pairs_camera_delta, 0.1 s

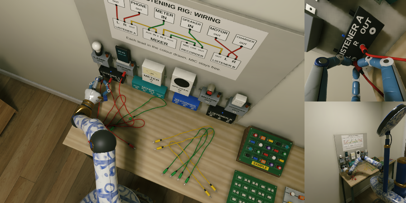R -256 -119 1312, 37 -83 42, -5 43 90, 16, tips 0 -17 133, 12 8 131, -13 10 132. Base. Camera 1282, 1 -38 -93

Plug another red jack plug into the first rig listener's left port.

position x=+0 y=+0 z=+0 rotation rx=+0.0 ry=+0.0 rz=+0.0 grip=-1 thumb thumb_x=+0 thumb_y=+0 thumb_z=+0 index index_x=+0 index_y=+1 index_z=+0 middle middle_x=+0 middle_y=-2 middle_z=-1 | base forward=+0 left=+0 turn_left=+0.0
